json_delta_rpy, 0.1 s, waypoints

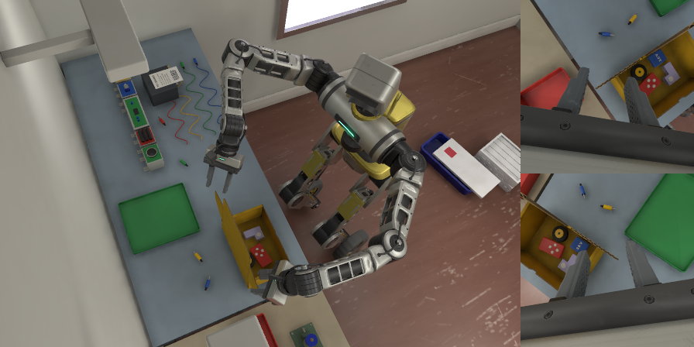R 562 -91 237, 49 31 -82, 53 -85 0, 45. L 639 231 236, 31 -49 -82, -85 -53 0, 45. Base. Camera 921 477 1575, -33 -35 -88, -80 60 6

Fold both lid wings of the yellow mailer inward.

{"right": {"position": {"x": 3.2, "y": 0.6, "z": -0.6}, "rotation": {"roll": 0.3, "pitch": -0.7, "yaw": 0.0}}, "left": {"position": {"x": -0.2, "y": -0.1, "z": 0.4}, "rotation": {"roll": 0.0, "pitch": 0.1, "yaw": 0.5}, "grip": 0.40}, "base": {"forward": 0.1, "left": 0.1, "turn_left": 0.0}}
